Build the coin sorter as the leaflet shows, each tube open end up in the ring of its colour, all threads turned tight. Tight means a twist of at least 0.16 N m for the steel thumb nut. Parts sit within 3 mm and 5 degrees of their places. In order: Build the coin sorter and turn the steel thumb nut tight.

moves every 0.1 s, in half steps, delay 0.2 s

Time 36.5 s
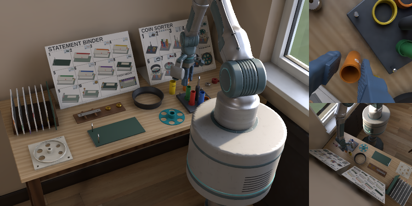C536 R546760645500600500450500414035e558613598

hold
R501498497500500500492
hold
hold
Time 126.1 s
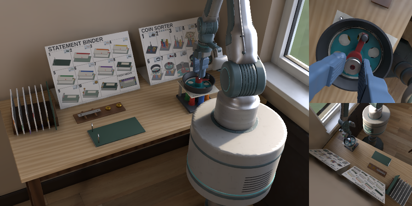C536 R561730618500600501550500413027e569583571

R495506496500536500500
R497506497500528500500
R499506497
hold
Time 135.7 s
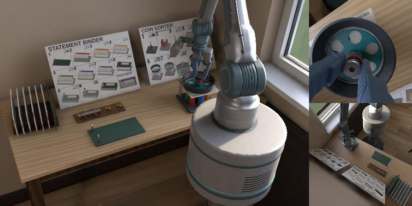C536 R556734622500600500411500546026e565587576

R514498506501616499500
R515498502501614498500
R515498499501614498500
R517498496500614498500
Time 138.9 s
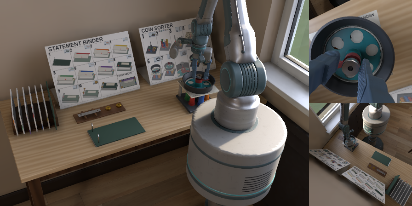C536 R555734621500600501401500511037e565586576

R508496483500384500500
R511498485500386500500
R514498488498386499500
R515498490499384498500
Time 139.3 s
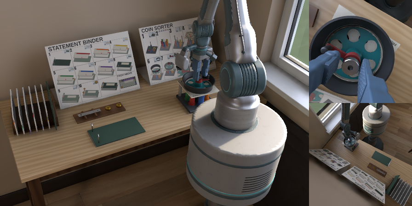C536 R556734618499600501427500431037e566585574

R515498494500384500500
R516498498500386500500
R516498501500386498500
R515498505500386498500
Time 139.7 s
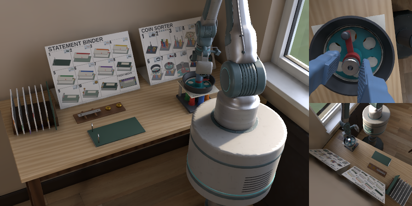C536 R560734617499600500506500400037e567585574

R512498507500384500500
R510498510500386500494
R504498510501402499500
R499498510502426499485
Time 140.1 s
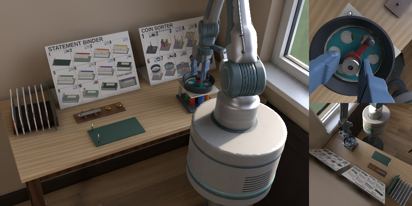C536 R563734618499600499580500440037e569585575

R498498505500456500500
hold
hold
R500498498502502500493
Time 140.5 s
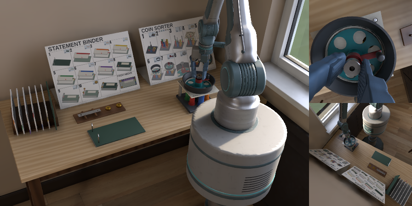C536 R563734620500600499599500483027e569586576

R499498494502522500504
R499498492500548502500
R495498489500574502500
R493498487500594500500
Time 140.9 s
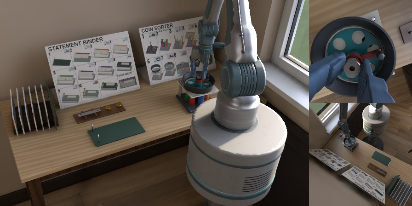C536 R563734620500600500596500472027e569586576

R491498489500604500500
R490498491498610501500
R488498493499614502500
R487498496499616502500
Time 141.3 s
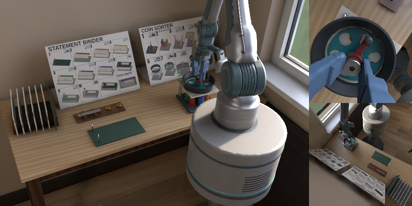C536 R561734618500600501554500416027e568585575

R486498499500614502500
R486498502500614502500
R489498504500614502500
R490498507501616502500
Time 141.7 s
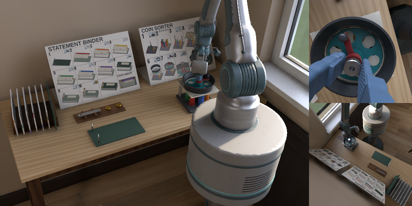C536 R559734618501600500481500402027e567585574

R491498509501616502500
R494498510501614501500
R496498511502614501500
R500498513502614501500
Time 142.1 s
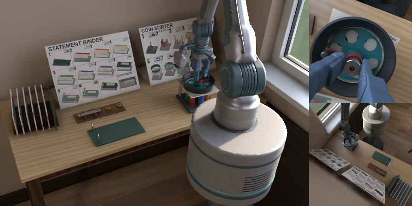C536 R556734620500600499408500461027e565586575

R503498512502614500500
R506498511502614500500
R508498510502614499500
R512498507502614499500
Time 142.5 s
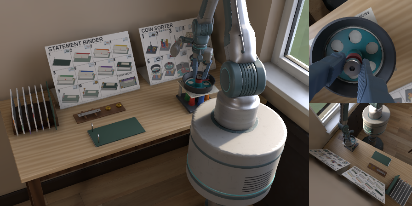C536 R556734622500600500411500545027e566587576

R513498504501614499500
R513498501501614498500
R513498498501614498500
R515498496500616498500
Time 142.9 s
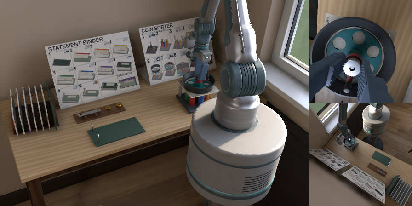C536 R559734624499600500477500597027e567587577

R513498493500616498500
R512498490499612498500
R508498491499596498500
R505498490499574499500
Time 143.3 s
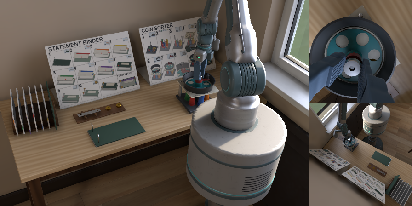C536 R561734624500600501559500580027e568587577

R503498492498544499500
hold
hold
R499498497500500500500
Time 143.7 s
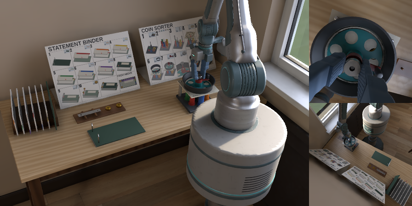C536 R562734622500600500589500545027e569586577

hold
R499498497500500500510
R499498497500500500509
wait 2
R501498498500490500500
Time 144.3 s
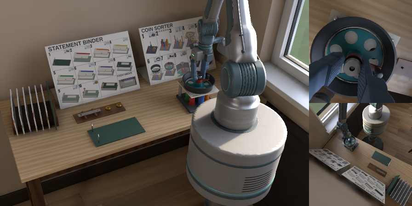C536 R563734622500600500589500545036e569587577

R501496503500466500500
R498496508500440500500
R494498508500416500500
R489498506502400501500
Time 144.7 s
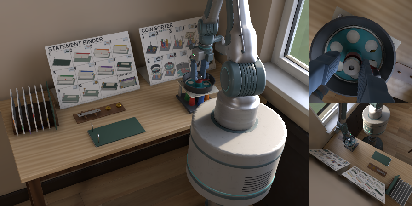C536 R563734623500600500580500560036e569587577

R485496504501390502500
R483496502500386500500
R483498498500386500500
R484498495500386502500
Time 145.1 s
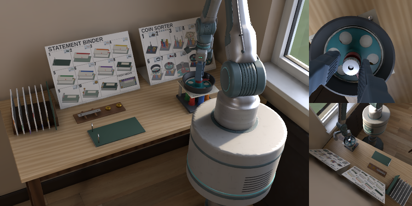C536 R560734625500600500516500599036e568587577

R485496491502386502500
R487496488502386501500
R488498485500384500500
R492498483500384500500
